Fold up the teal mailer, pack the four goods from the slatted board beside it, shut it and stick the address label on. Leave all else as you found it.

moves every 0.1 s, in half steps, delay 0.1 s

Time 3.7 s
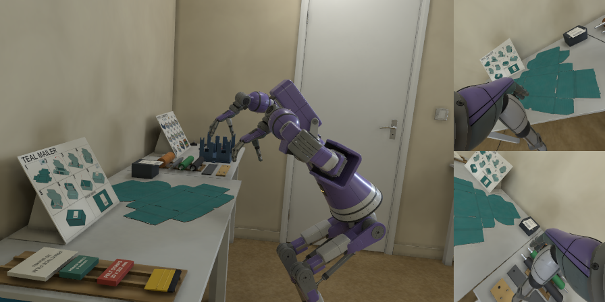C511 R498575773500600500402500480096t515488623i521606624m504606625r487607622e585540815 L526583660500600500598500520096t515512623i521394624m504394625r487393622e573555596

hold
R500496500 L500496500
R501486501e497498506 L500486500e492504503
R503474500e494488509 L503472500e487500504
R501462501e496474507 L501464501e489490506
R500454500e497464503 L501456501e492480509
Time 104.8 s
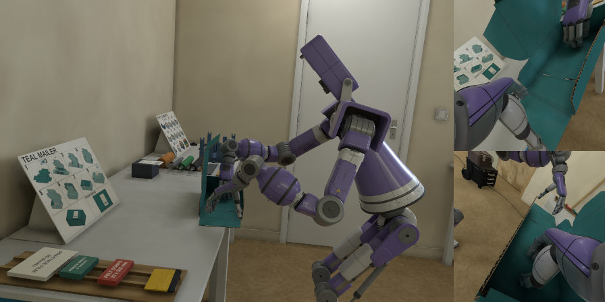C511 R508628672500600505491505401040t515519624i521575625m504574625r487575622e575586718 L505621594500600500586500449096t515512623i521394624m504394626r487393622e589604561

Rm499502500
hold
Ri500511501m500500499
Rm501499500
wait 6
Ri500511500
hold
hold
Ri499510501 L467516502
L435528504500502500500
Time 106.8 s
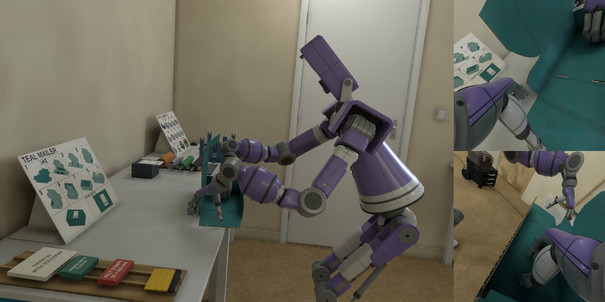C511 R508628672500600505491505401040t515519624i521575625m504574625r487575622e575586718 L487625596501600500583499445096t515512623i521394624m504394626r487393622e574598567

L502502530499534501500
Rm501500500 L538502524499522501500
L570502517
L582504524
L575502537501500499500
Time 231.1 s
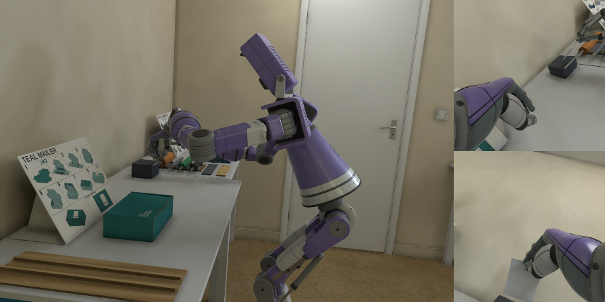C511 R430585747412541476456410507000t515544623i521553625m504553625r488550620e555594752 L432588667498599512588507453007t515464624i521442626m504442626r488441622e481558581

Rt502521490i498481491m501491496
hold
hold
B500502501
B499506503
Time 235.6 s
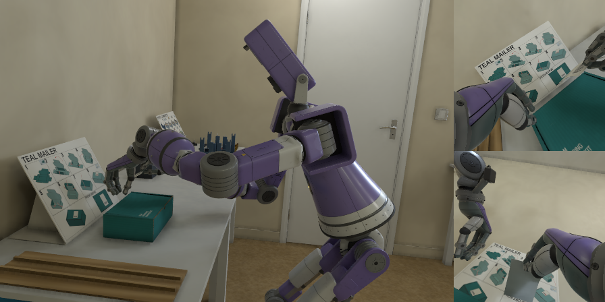C511 R431587592412538471459409504000t515543623i520552625m505553625r488548620e545611641 L419594554497599512595507471007t515464624i521442626m504442626r488441622e498559489

R526536453500508500500m500492496r500499500e552522400 L479516527
R514542477e546512422 L488516530500502500500
R508538494e536506440 L493516533
R511538500e535502456 L499516535
R520538497500500497500e535502467 L500516537
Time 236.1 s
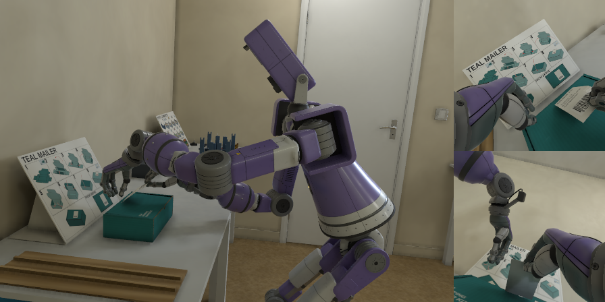C511 R436595584411538475459409506000t515542623i520552625m505553625r488548620e557616618 L415598562497599512595506469007t515464624i521442626m504442626r488441622e495560497

R521538495498500493500r500499500e528502497 L502514535
R518534498498500490500e513502530 L503516534
R516530498498500487500e503502545 L505514535
R513526498498500487500t503523489i499479489r500498499e499502544 L505514532
R507516498t503521491i500480490e498500528 L505508521
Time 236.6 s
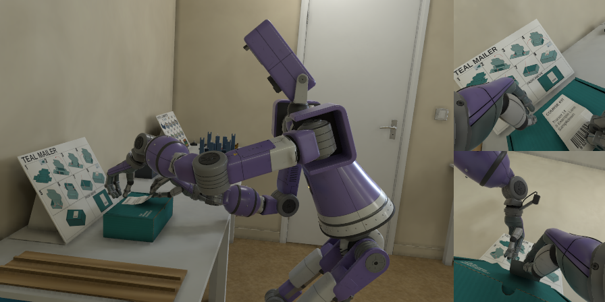C511 R441605583414545475452412507000t515542623i520552625m505553625r488547620e563617619 L416602571497599512595507469007t515464624i521442626m504442626r488441622e493562504

Re499500513
hold
L499500499500502500500
Rt503525488i499478488m500491495r501498499
Rt504529485i499476486m500489494r501497499
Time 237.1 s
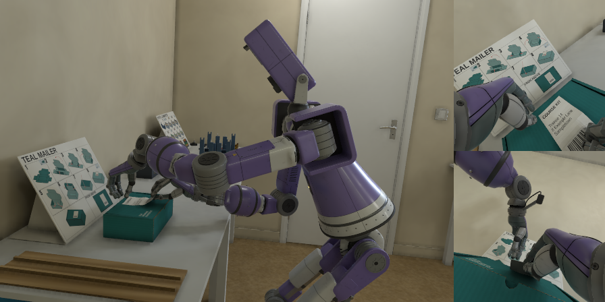C511 R442606583415546475451413507000t515542623i520551625m505553625r488546620e562617623 L416603573497599512595507468007t515464624i521442626m504442626r488441622e493563505

R501502501t505532482i498474485m500488493 L502500507500500503500
R507502501i498475485 L506504537504500513500
R511500503r501497498 L512510568509500523500
R510500501r501496498 L512522568509500525500
L511532547506500523500e510532513
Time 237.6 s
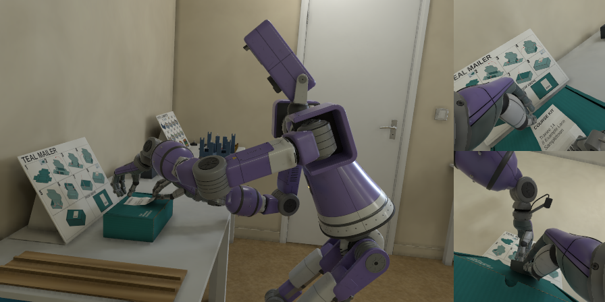C511 R444606583415546475451413507000t515543623i521551625m503553625r489546620e564617623 L418604583486598516593518469007t515464624i521442626m504442626r488441622e493566507

L506534523
L503528508501500504500
L500516500
L499516499500500497500
Rt504529485i498476486m501491495 L496514499497500489500t500502501
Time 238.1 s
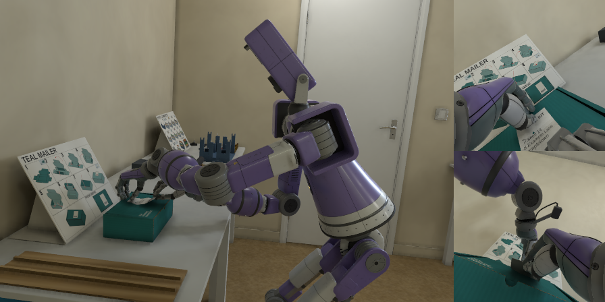C511 R444606583415546475451413507000t515543623i521551625m503552624r489545620e564617622 L419609587479596518591526469006t515463624i521442626m504442626r488441622e495571509

Rt504530484i498475485 L494514500493500479500
Rt504529485i498476486 L494516500491500475500t499503501
Rt503522490i498480489m501493497r500498499 L494516500490500476500t499504501
Rt502520491i498480490m502494497 L496516499494500483500
Lt499505502
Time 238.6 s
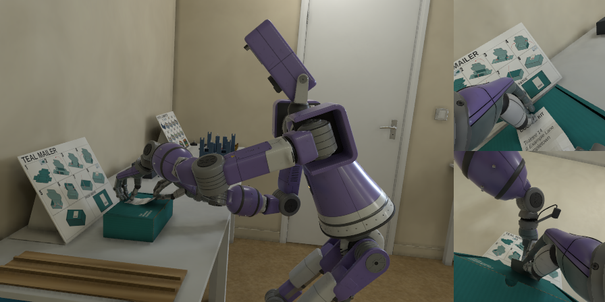C511 R444606583415546475451413507000t515542623i521551625m503552625r488545620e564617622 L418609587495599513594509468006t515463624i521442626m504442625r488441622e492566515

Ri498481490
Rm500494497 Lt499505501m499499500
Rt501516493i498485493m500496498 Lt499506501m499499500
Rt501506498i500495498m500498499r500499500
Rt500499500i501501500m500501500r500501500 Lm500499501
